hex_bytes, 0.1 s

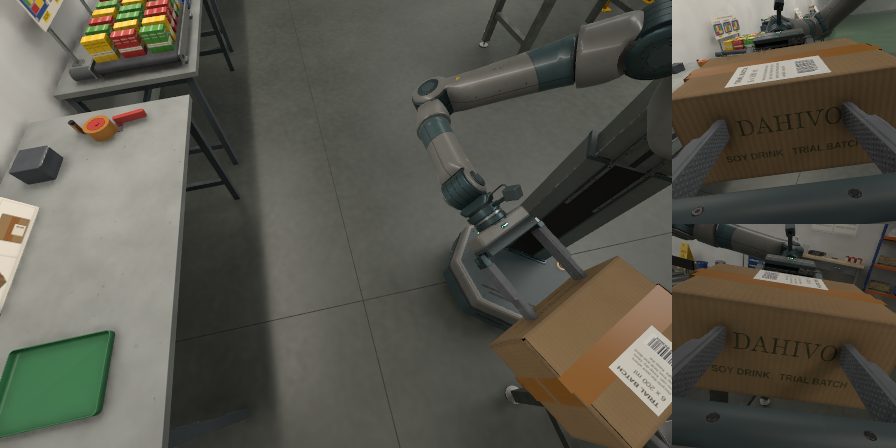R 387 555 142, 54 18 -83, -84 0 -55, 128. L 502 556 -39, -54 18 82, 84 0 55, 128. Base. Camera 840, -5 88 48, 100 5 0

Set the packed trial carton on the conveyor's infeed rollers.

80080080080080080000080080080080080080000E811811813
